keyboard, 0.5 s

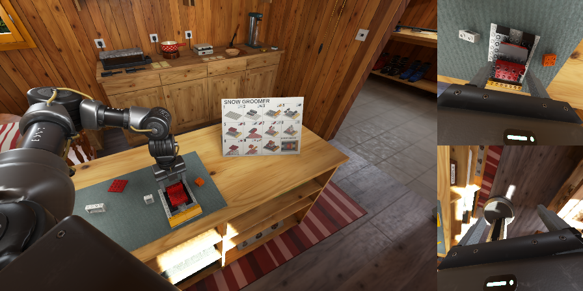R 462 311 135, 0 100 0, 88 0 -47, 110. L -178 589 426, 0 100 0, 87 0 49, 71. Base. Head 28 42. Camera 692, 0 67 74, 100 0 0

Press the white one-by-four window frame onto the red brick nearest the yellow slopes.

L> a42 r7 s9 q10
